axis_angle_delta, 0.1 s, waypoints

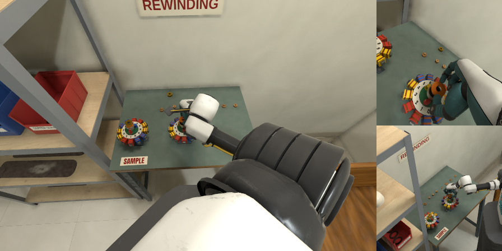R 360 -342 946, 10 13 -99, 85 -52 1, 16, tips 16 25 107, 17 67 108, 6 45 64, -10 42 57, -22 41 53. Base. Head -45 55. Camera 42 -55 1528, 40 -40 -82, -71 -71 0

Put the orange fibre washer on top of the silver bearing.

position: 0.1 -0.1 -0.4; rotation: 0.33 -0.94 0.00 0.7; gripper: 1.2; thumb: 0.0 0.1 -0.1; index: 0.0 -0.3 -0.2; middle: 0.0 0.0 0.0; ring: 0.0 0.0 0.0; little: 0.1 0.0 0.1
base: 0.0 0.0 0.0
head: 0.3 0.0
